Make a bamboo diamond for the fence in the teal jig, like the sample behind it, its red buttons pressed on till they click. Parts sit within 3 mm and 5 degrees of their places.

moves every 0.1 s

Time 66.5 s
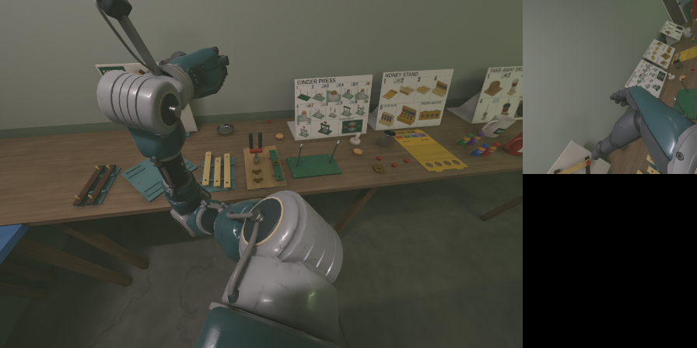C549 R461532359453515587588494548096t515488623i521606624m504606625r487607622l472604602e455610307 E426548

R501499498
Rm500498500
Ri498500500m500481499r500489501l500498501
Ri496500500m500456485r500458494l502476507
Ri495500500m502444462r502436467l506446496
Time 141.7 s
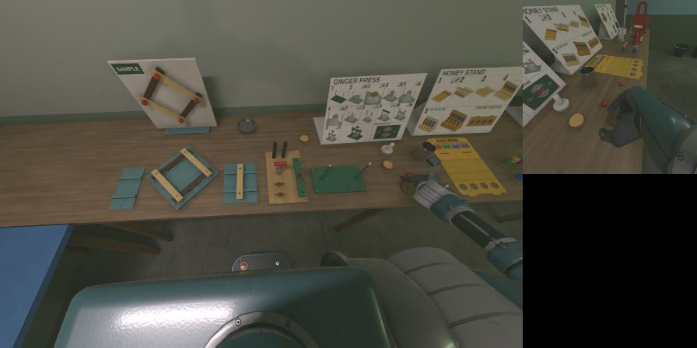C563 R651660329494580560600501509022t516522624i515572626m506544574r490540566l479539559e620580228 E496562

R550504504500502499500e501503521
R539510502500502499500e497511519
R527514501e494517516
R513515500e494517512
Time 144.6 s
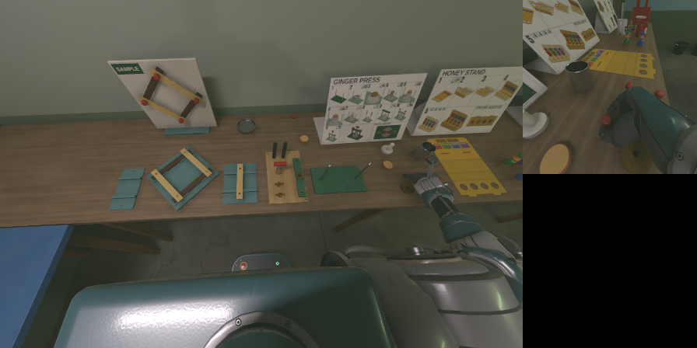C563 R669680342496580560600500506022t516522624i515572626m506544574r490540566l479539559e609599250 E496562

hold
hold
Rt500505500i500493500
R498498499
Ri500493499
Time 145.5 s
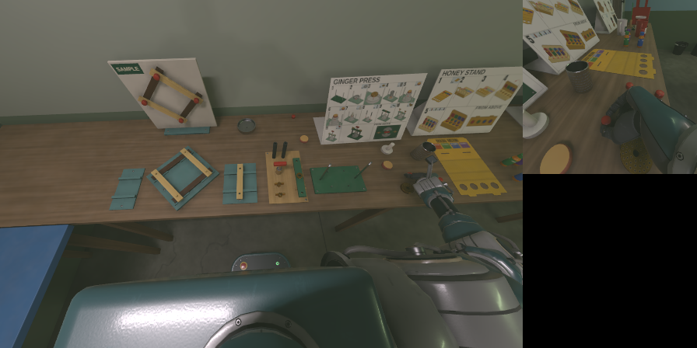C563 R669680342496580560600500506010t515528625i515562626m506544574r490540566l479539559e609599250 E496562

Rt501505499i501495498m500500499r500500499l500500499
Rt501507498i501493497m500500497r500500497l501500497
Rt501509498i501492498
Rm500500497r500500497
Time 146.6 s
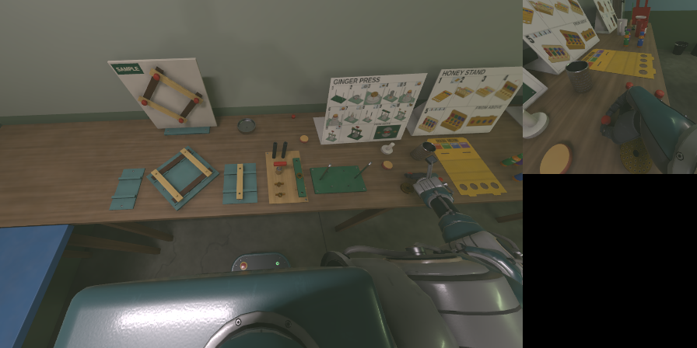C563 R669680342496580560600500506009t515529625i515561626m506544566r491541559l479540553e609599250 E496562

R498493499m500500498r499501499l500501499
R499482498
R500469494501500500500
R499461488501499500500e522465479
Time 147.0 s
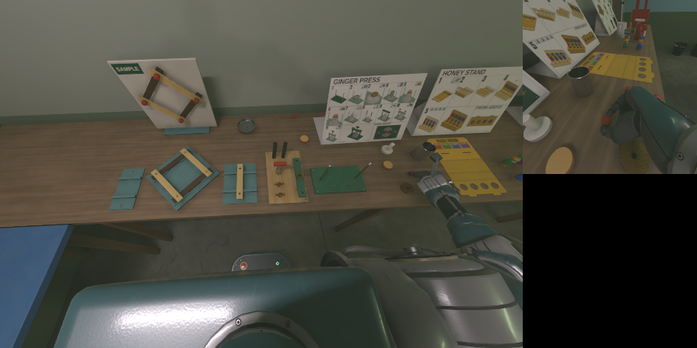C563 R670673341497580560600500506009t515529625i515561626m507544564r490542558l478541552e612595246 E496562

R499462481500497500500e523456478
R500472474500496500500e519458479
R500481469e514464480
R498487466500497501500e509472477
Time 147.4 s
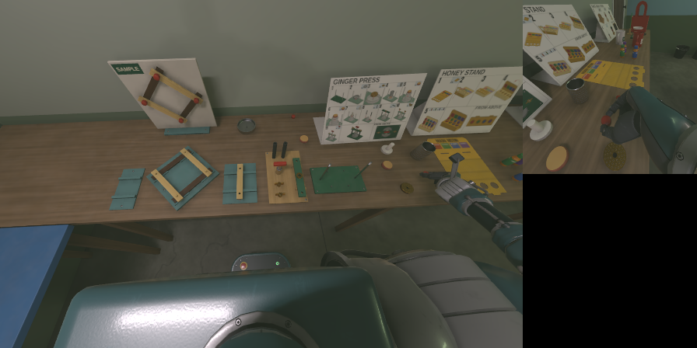C563 R670662332495580560600500509009t515529625i515561626m507544564r490542558l478541552e620578237 E496562

R498492463500496501500e503486471
R499498458500495501500e497497463
R496500452500495500500
R490500448500495500500
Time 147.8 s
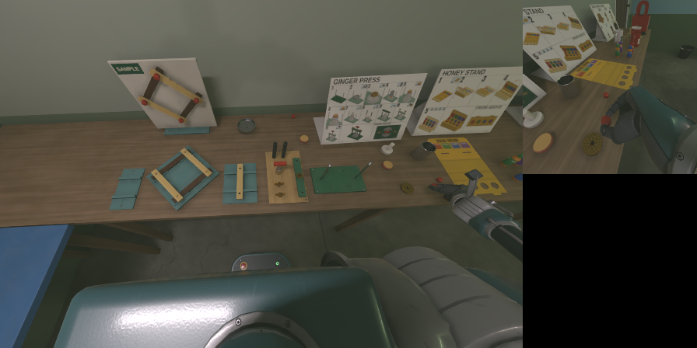C563 R670660316490580560599501515009t515529625i515561626m507544564r490542558l478541552e620574222 E496562

R476500455500495500500
R459500471500495500500
R448500489500495500500e481516466
R443501502500495500500e482520476
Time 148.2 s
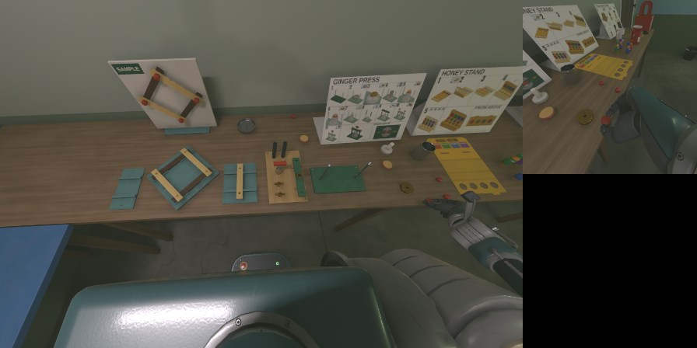C562 R656659303487580559598500522009t515529625i515561626m507544564r490542558l478541552e614577204 E496562

R443501509500495501500e485519485
R443501512500495501500e489515491
R443501511500495501500e490515494
R442501510500495500500e491515496
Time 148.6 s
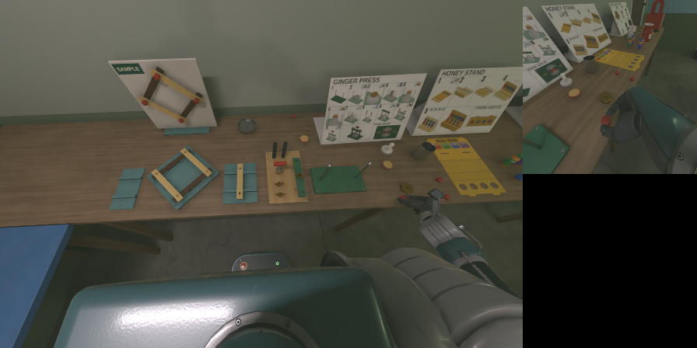C563 R632660306482580558596501528009t515529625i515561626m507544564r490542558l478541552e608585198 E496562

R443500510500495500500e491515498
R443500511500494500500
R443500511500494501500
R443500511500495501500e492518505
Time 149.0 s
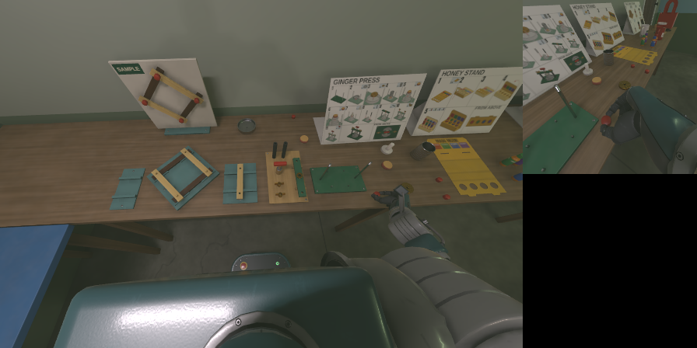C563 R609660310478580556594501535009t515529625i515561626m507544564r490542558l478541552e603592197 E496562

R443500510499495500500e493518508
R443500510499495500500e491521509
R443500510500495501500e488523510
R443500510500494501500e486525512
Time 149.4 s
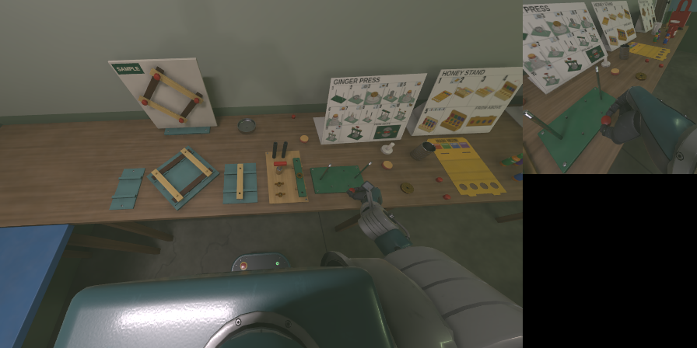C563 R586659314474580554591502541009t515529625i515561626m507544564r490542558l478541552e599602201 E496562

R442500510500494500500e484526513
R442500510500495500500e481527515
R443500511500495500500e479527516
R443500511500495501500e476528517
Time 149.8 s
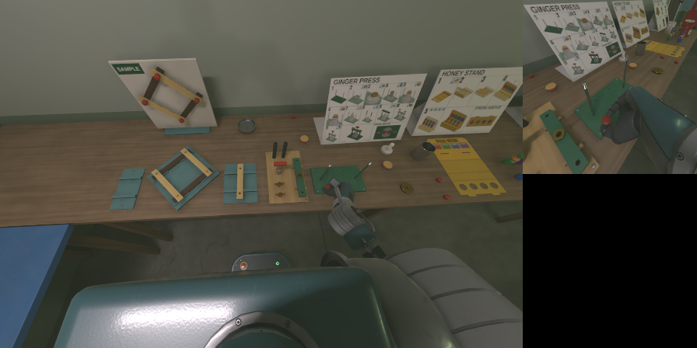C563 R562659318470580552588502548009t515529625i515561626m507544564r490542558l478541552e591613207 E496562

R443500510500495501500e473527517
R443500509500495500500e471526518
R443500510500494500500
R443501510500494500500
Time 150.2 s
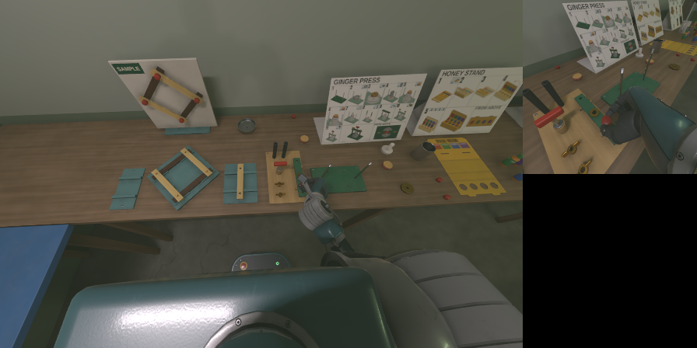C563 R539659322466580550584502554009t515529625i515561626m507544564r490542558l478541552e578625214 E496562

R443500510500495500500e466521519
R443500509500495501500e466518521
R443500510500495501500e465515521
R443500510500495500500e466513523
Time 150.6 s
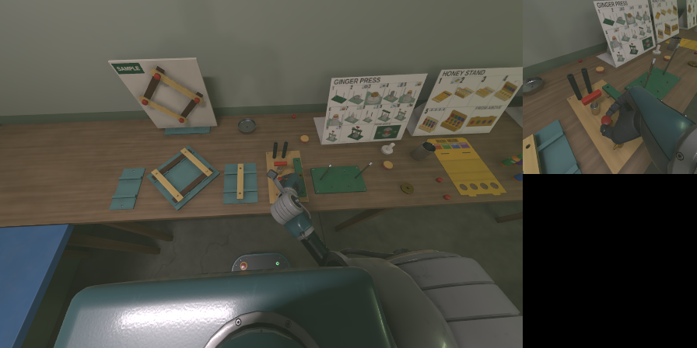C563 R516660326462580547580503560009t515529625i515561626m507544564r490542558l478541552e563633222 E496562

R443499509500494500500e472510529
R443499509500494500500e482508538
R444500510500495501500e488504548
R445500510500495501500e482502545
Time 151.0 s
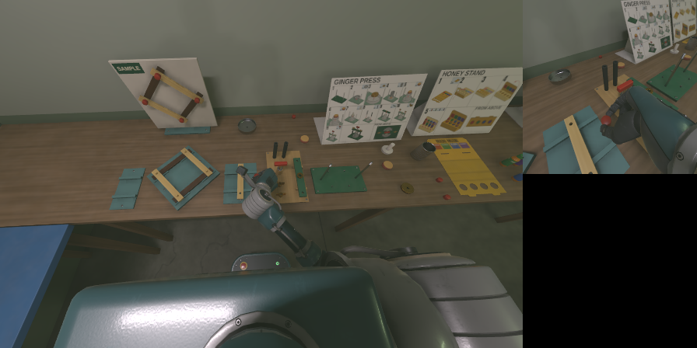C563 R492659330459580544576503565009t515529625i515561626m507544564r490542558l478541552e554636237 E496562

R445500510499495500500e470501533
R443500509499495500500e461501524
R442499508500495500500e459499521
R443499508500495501500e461496522
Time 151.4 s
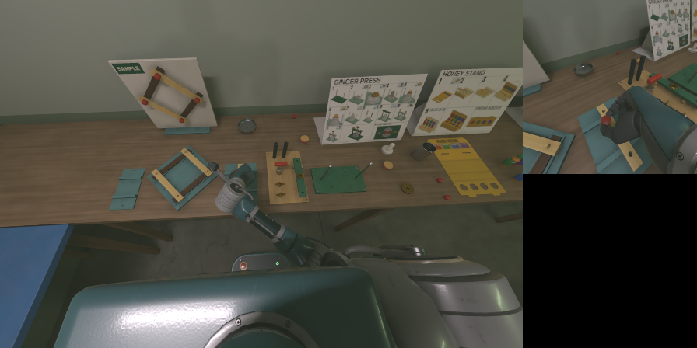C563 R469660333456580541571503570009t515529625i515561626m507544564r490542558l478541552e540636249 E496562

R446500509500495501500e470492533
R451503509500495500500e479488543
R460506507e485487540
R470509505500498500500e487488530
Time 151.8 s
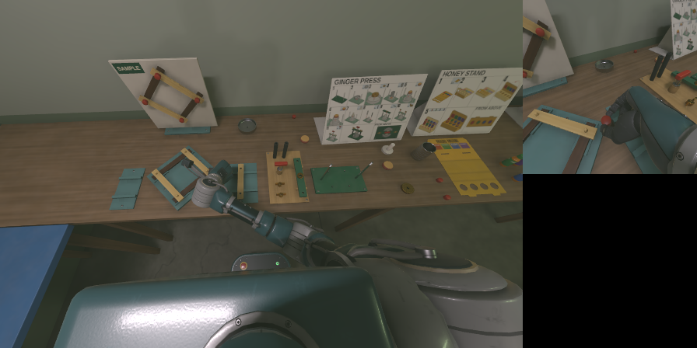C563 R449661337453580538567503575009t515529625i515561626m507544564r490542558l478541552e529632263 E496562

R481510502e491491519
R492510501e498494512
R498507499e501497507
hold
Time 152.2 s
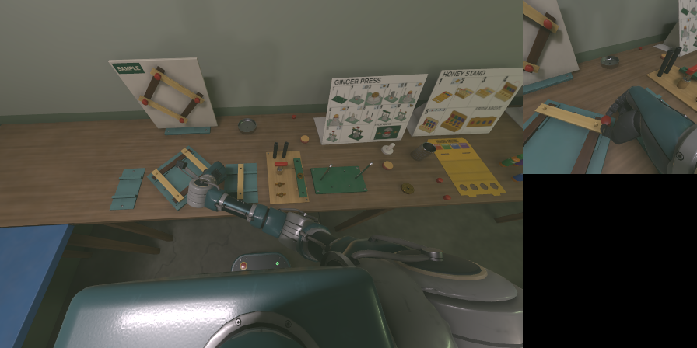C563 R444665337453580538566504575009t515529625i515561626m507544564r490542558l478541552e527629269 E496562

hold
hold
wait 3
R501501499
hold
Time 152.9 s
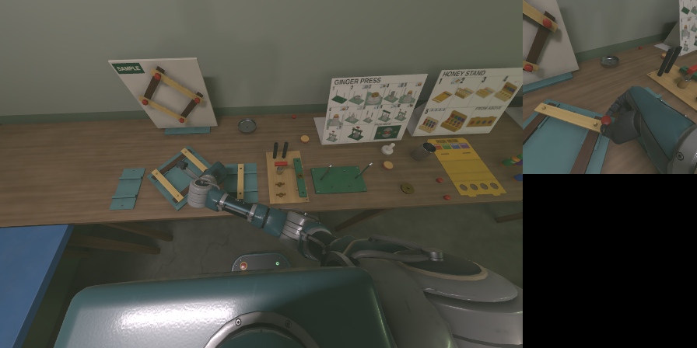C563 R444665337453580537566504575009t515529625i515561626m507544564r490542558l478541552e527629269 E496562

hold
Ri501492497r500501499
hold
Ri501492498
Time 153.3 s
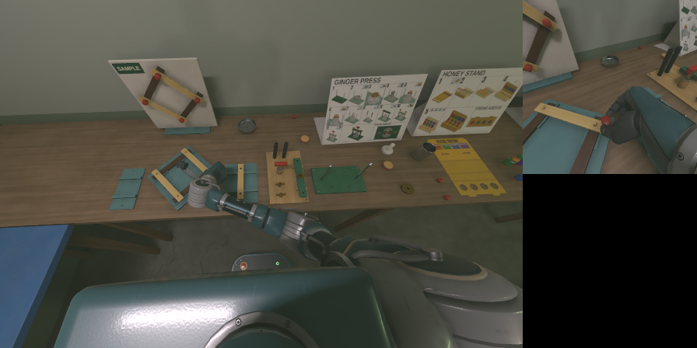C563 R444665337453580537566504575009t515529625i516561625m507544564r490542557l478541552e527629269 E496562

Rl501499501
hold
hold
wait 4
R492501505e493494510
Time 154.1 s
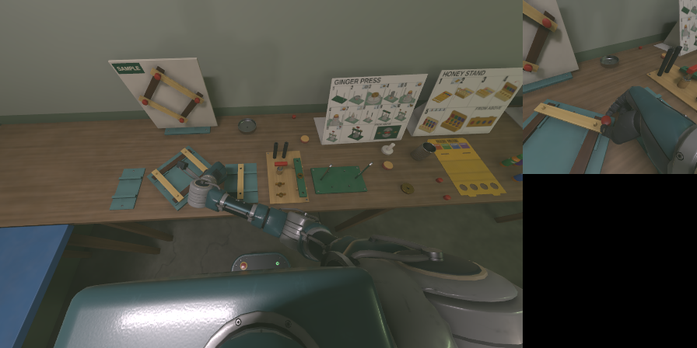C563 R444665337453580537566504575009t515529625i515561626m507544564r490542557l479540553e527629269 E496562

R484502510500500501500e487489518
R483504511e486488519
R489506507499500500500e491492513
R495505503e496494509
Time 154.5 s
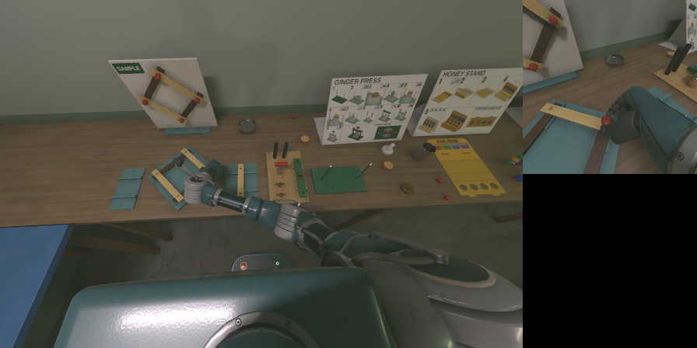C563 R438667341452580537566504575009t515529625i515561626m507544564r490542557l479540553e523625275 E496562

R498504500e499496507
R500504500e501496507
R501505500e502497507
R501505499e502496507
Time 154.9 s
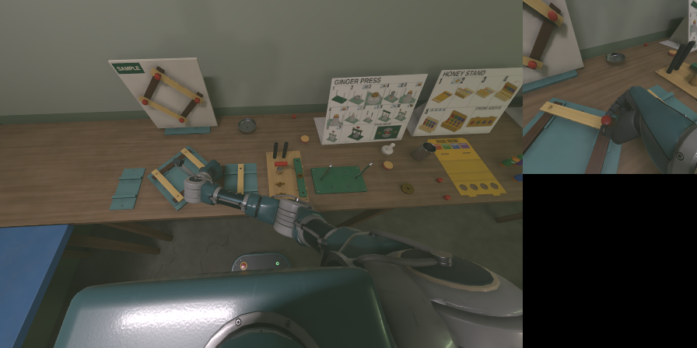C563 R438669341452580537566505575009t515529625i515561626m507544564r490542557l479540553e523624278 E496562

R501505499e501497506
Re500498504
hold
hold
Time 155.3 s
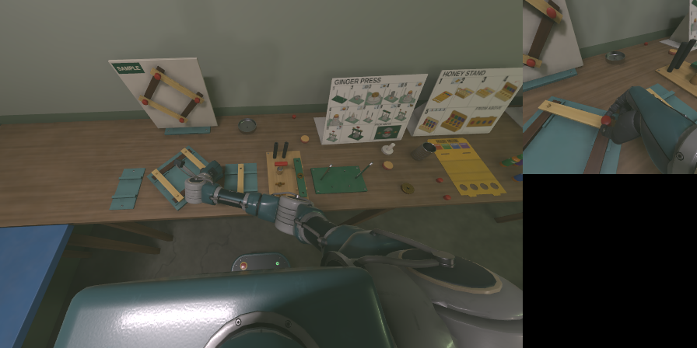C563 R438671341452580537566505575009t515529625i515561626m507544564r490542557l479540553e523623280 E496562

Rt500504499i500496499
Rt500501500i500500501
Rt500499500i500501500
Rt500499500i500502500
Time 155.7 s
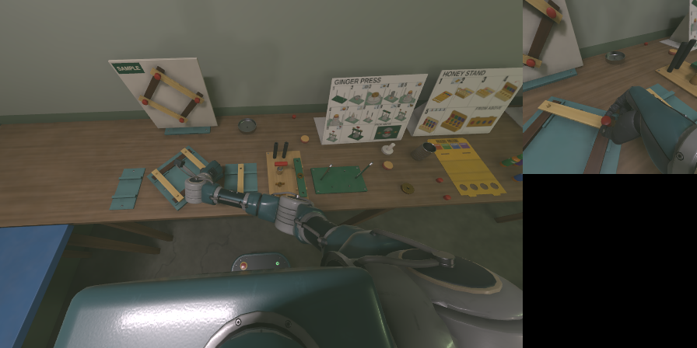C563 R438671341452580537566505575011t515527625i515562626m507544564r490542557l479540553e523623280 E496562

Rt500498500i500502499
Rt500498500i499503500
Rt500492500i499509500m500499503r500499502l500500502
Rt500493500m500499505r500498504l500499504
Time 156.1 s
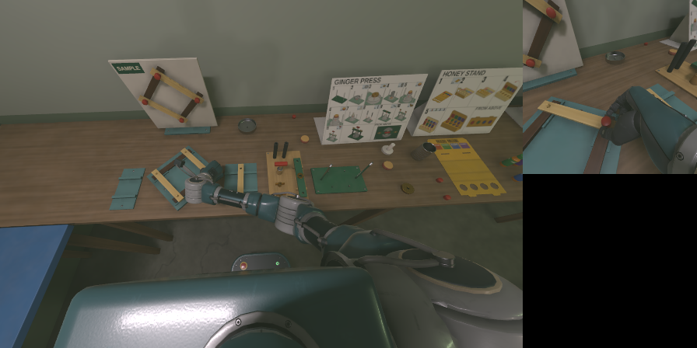C563 R438671341452580537566505575016t515524625i515566626m507544565r490542558l479540553e523623280 E496562

Rt500496500m500500504r500497504l500499503
Rt500501500m500500502r500498504l501499503
Rm500500502r500499503l500500502
Rm500500502
Rm500500502r500500502l500500502
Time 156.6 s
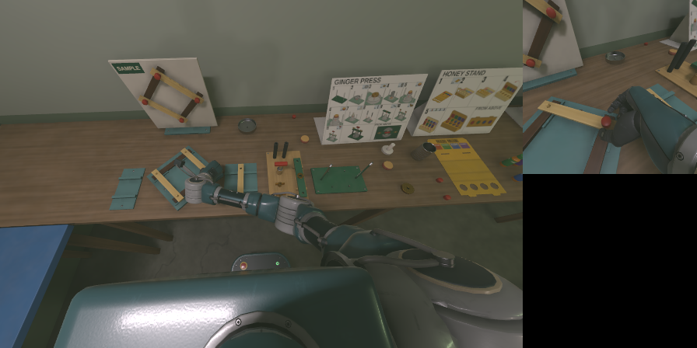C563 R438671341452580537566505575021t515522625i514572626m507543570r490539564l478539559e523623280 E496562

Rm500500502
Rm500500502
Rm500500502r500501501
R499496499m500500502r500501501e501497504
R499490499m500500502e503494510
R499486499e503492513
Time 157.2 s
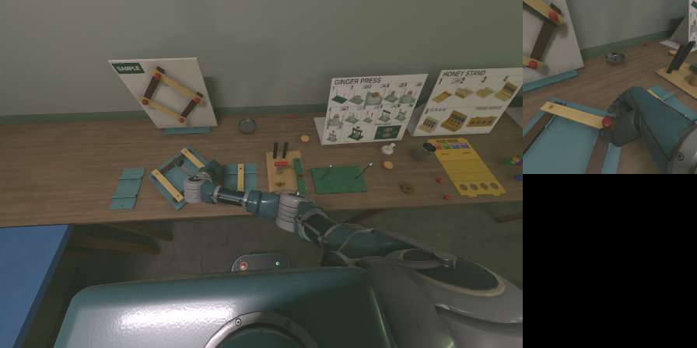C563 R438668341452580537566505575021t515522625i514572626m507543573r490540566l479539559e523622281 E496562

R498486497e502493511
R494489493e498493509
R490494488e494492508
R490500488e492493507
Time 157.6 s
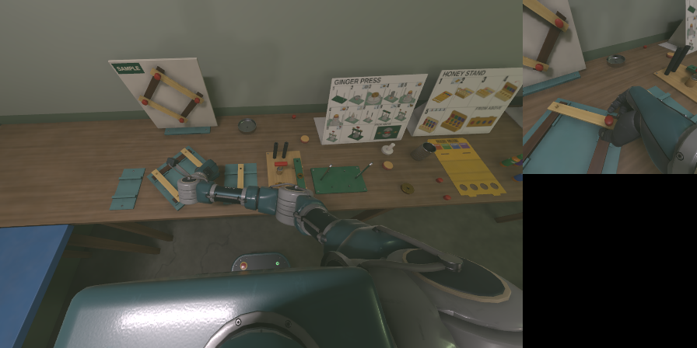C563 R435665338452580536565505575021t515522625i514572626m507543574r490540566l479539559e523619285 E496562

R492505490e493495505
R495507494e495497502
R498507497e497499500
R500507499e499500499
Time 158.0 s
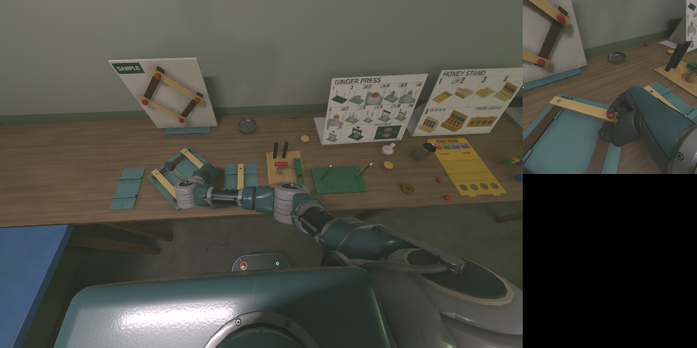C563 R433667336452580537566505575021t515522625i515572626m507543574r490540566l479539559e521618286 E496562

R501508499
R500510499
R500513499i500501500
R500513499499500500500
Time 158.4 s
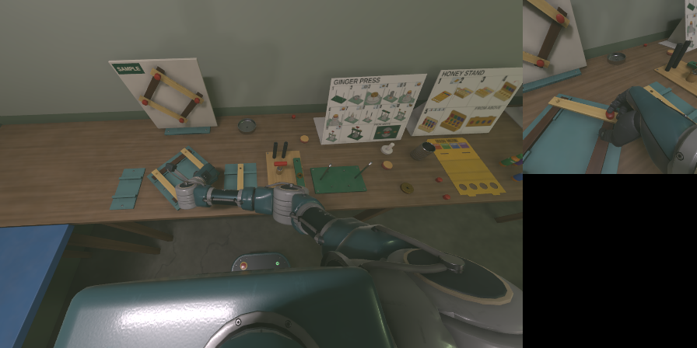C562 R433668337452579538566503575020t515522625i516570625m507543574r490540566l479539559e519618287 E496562

Ri499503500
hold
Ri497504501
R499511499i497504501
R499509499
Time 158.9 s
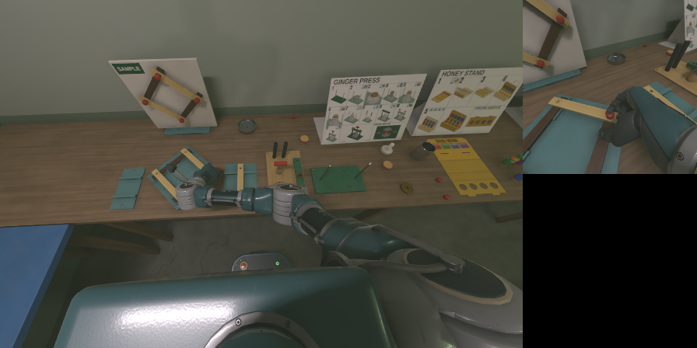C562 R433668337452579539566503575020t515522625i517570625m507543574r490540566l479539559e519618287 E496562

R499506499i496504501
R499502499i496504501
R500497499i496504501
R504489499
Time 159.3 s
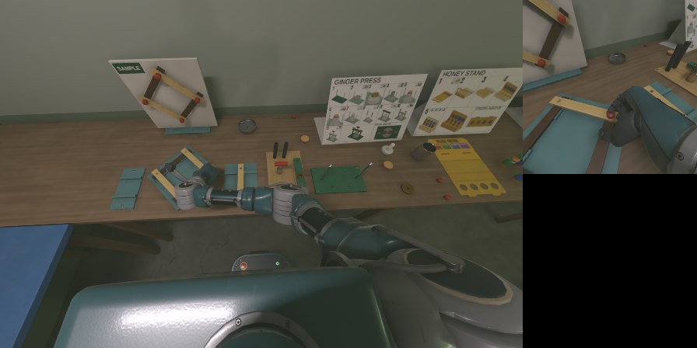C563 R433667336452580537566504575021t515522625i514573625m507543574r490540566l479539559e520618286 E496562

R511480497499501501500e514498507
R522477494500502501500i501498500e523500507
R536483490500504500500e533504503
R548491487500506500500i502497499e541507499
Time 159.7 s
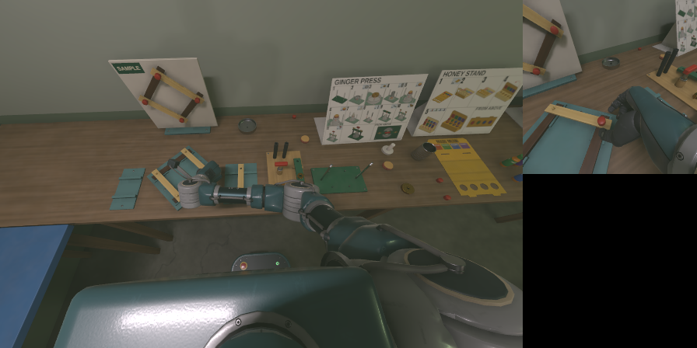C563 R442660334453580538568505573022t515522625i514574626m507543574r490540566l479539559e529619288 E496562

R555496486500507500500i501498499e545508495
R557499486500508499500e546507492
R557500486500508499500e546505490
R556501486500507500500
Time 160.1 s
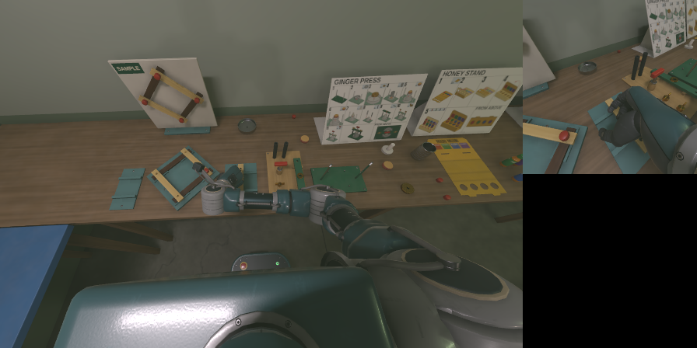C563 R465659329458580543575504566021t515522625i515572625m507543574r490540566l479539559e548621285 E496562

R557501486500507500500e546507476
R556501485500508499500e544509467
R556500485500508499500e542506465
R556500486500507499500e542502464
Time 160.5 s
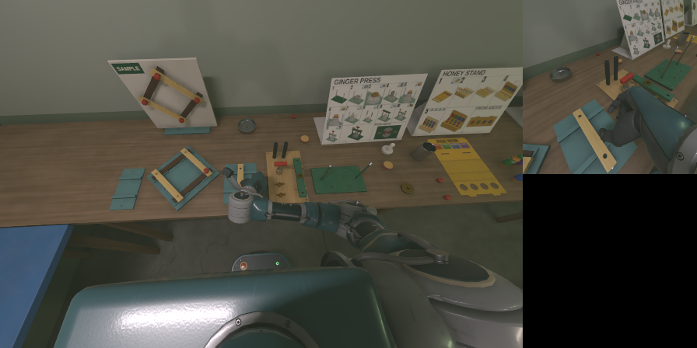C563 R489659324463580546582505558021t515522625i515572625m507543574r490540566l479539559e567624274 E496562

R556500486500507499500e543497465
R556501486500508499500
R555500486500508499500e541488469
R556500486500507499500e541485467
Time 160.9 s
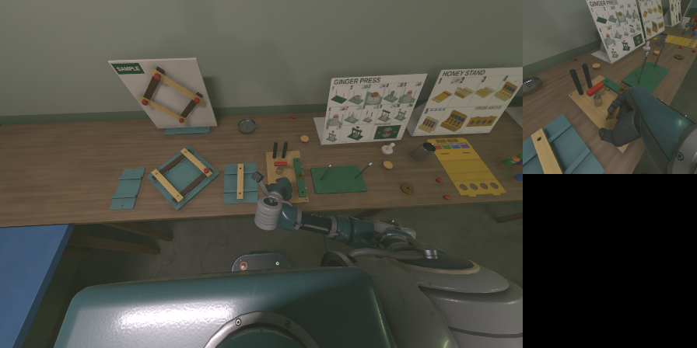C563 R512659319468581550587504549021t515522625i515572625m507543574r490540566l479539559e584621261 E496562

R556500486500507499500e542478470
R556500486501508500500e541471477
R556500487501508500500e540466481
R556500487500507499500e539463483
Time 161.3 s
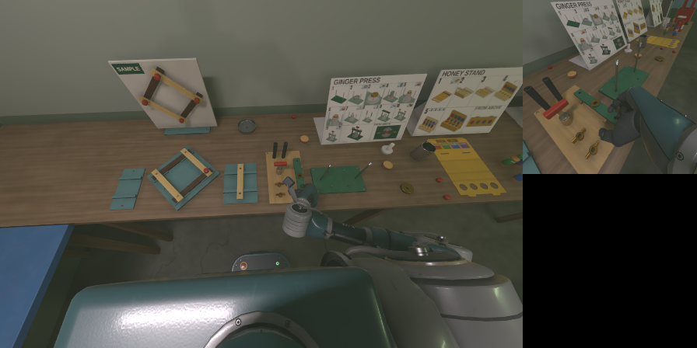C563 R536659314474581553592504539021t515522625i515572625m507543574r490540566l479539559e601610251 E496562

R556499489500507499500e536459485
R557499491500507499500e533455488
R557499494500508499500
R557499496500508499500
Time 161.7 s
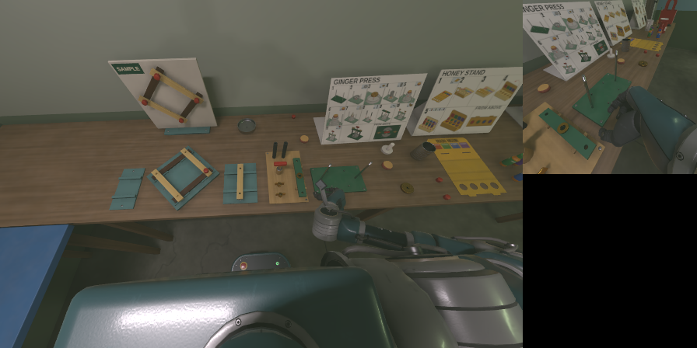C563 R560659311480581555595503530021t515522625i515572625m507543574r490540566l479539559e614593245 E496562

R557499499499507500500
R556499501499507500500
R553499503500507499500
R550499503500507499500
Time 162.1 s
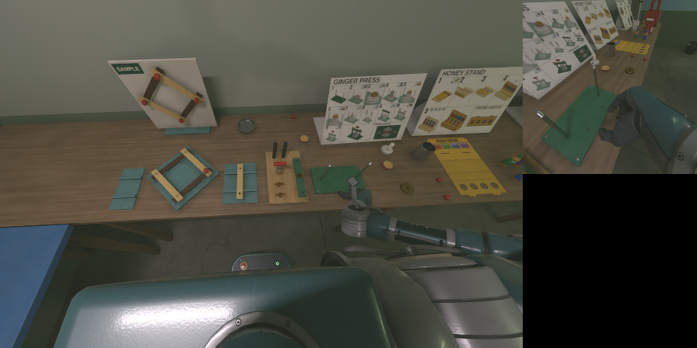C563 R583659312486581557598503520021t515522625i515572625m507543574r490540566l479539559e622575243 E496562

R549499502500506499500
R550499501500506499500
R553498502500507499500
R555499503500507499500e502487485
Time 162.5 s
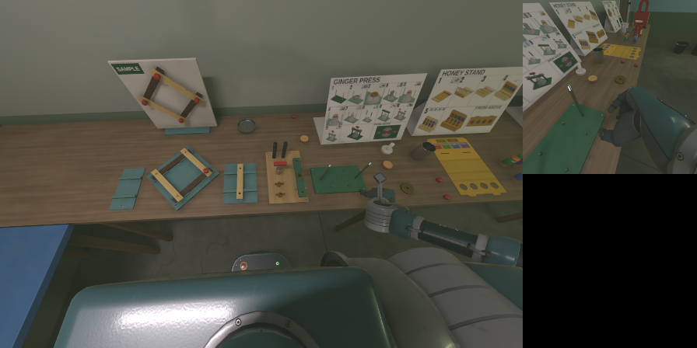C563 R605659313492581557599502511021t515522625i515572625m507543574r490540566l479539559e623568235 E496562

R556499504500507499500e499498478
R557499503500508499500e496509471
R558498502500508499500e492519469
R558498502500508499500e490524473
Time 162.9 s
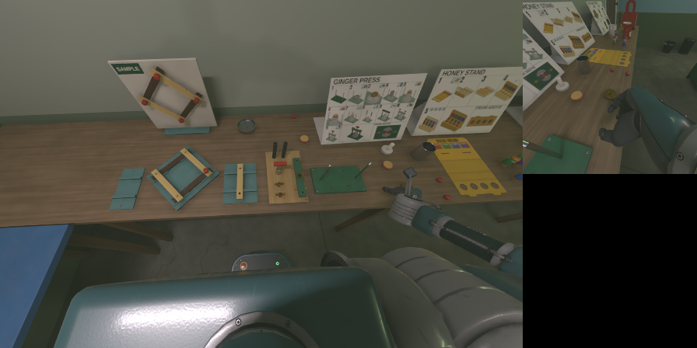C563 R629659315498582558600501501021t515522625i515572625m507543574r490540566l479539559e622570225 E496562

R558498502500508499500e490525481
R557499502500508499500e490527489
R557499503500508499500e493521500
R556499503500508499500
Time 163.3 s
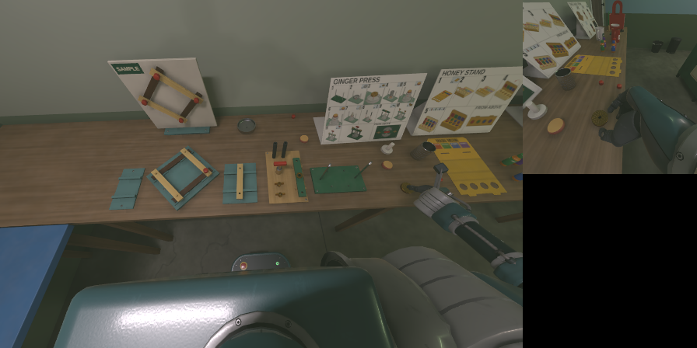C563 R653659317505582557600501490021t515522625i515572625m507543574r490540566l479539559e618580220 E496562

R553501503500507499500
R549504503500506499500
R538509502500505499500e501507523
R527513501
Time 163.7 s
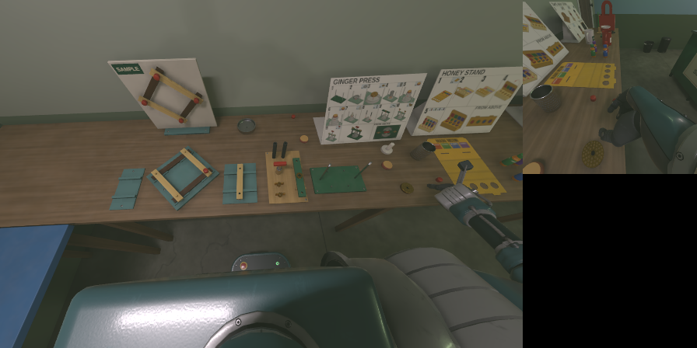C563 R674662319510582557598500482021t515522625i515572625m507543574r490540566l479539559e619582228 E496562

R514513499
R504511499500501500500
R499506499
hold
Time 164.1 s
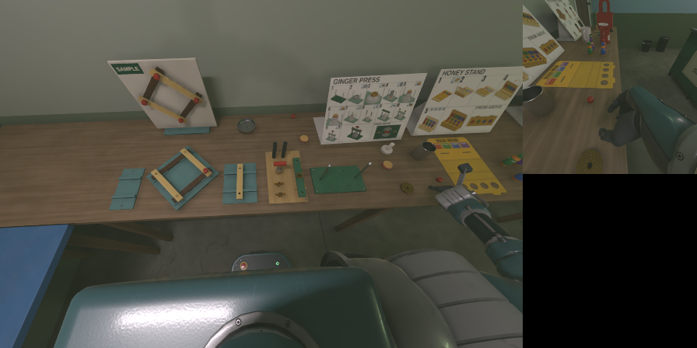C563 R678666319511582557598500481021t515522625i515572625m507543574r490540566l479539559e617586231 E496562

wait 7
R498498499
hold
R498498499
hold
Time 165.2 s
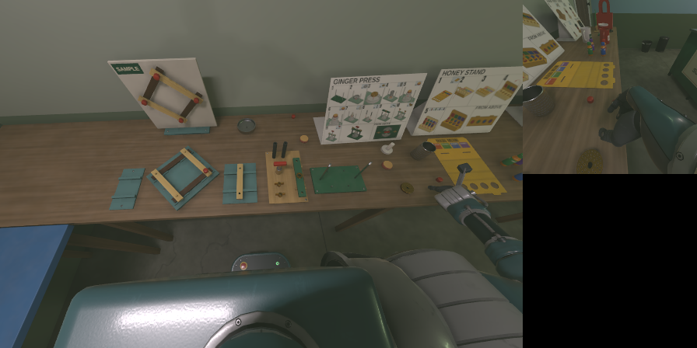C563 R678666319511582557598500480021t515522625i515572625m507543574r490540566l479539559e617586231 E496562

hold
R505499493500503500500
R511499487500507500500
R517499481500510500500
R520499478500512500500
